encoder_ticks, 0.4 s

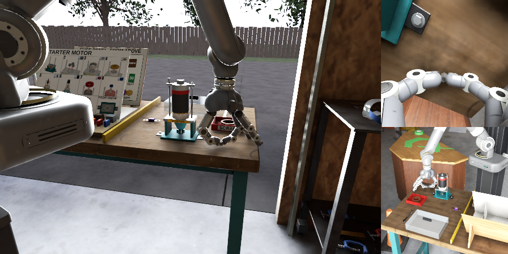R joints 32 36 7 113 -18 37 14, 509 -215 11, 0 0 -100, 74 -67 0, 6, tips 0 -17 158, 30 114 166, 0 12 159, -30 115 165. Torso joints 787. Base. Camera -167 -529 329, 79 50 -34, 54 -84 1
2407,2460,2130,3329,1846,2467,2206,6,0,-17,158,30,114,166,0,12,159,-30,115,165,787,0,0,2048

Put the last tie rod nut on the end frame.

2429,2368,2187,3342,1808,2562,2113,0,0,-14,157,30,104,172,0,8,158,-30,107,170,787,0,0,2048
